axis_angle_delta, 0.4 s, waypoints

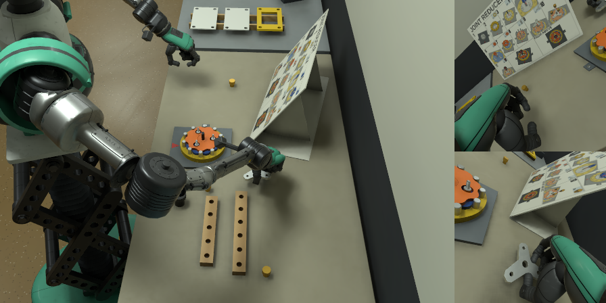R 503 -209 25, 0 -1 -100, 69 72 -1, 10, tips 17 29 107, 18 64 108, 6 44 66, -10 40 59, -21 39 53. L 396 258 100, 1 0 -100, -94 34 -1, 11, tips 17 -28 106, 17 -66 108, 6 -44 74, -10 -40 66, -21 -39 59. Base. Camera 141 -1041 1051, 21 67 -72, 95 -30 0

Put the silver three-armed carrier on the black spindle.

right position: -5.2 8.2 3.3; rotation: 0.01 0.04 1.00 12.0; gripper: 0.0; thumb: 0.1 0.9 -0.4; index: 0.2 -1.0 -0.5; middle: 0.0 0.1 -0.3; ring: 0.0 0.1 -0.2; little: 0.0 0.1 -0.1
left position: 0.0 0.0 0.0; thumb: 0.1 0.0 0.0; index: 0.0 0.0 0.0; middle: 0.0 0.0 -0.1; ring: 0.0 0.0 0.0; little: 0.0 0.0 0.0
base: 0.0 0.0 0.0
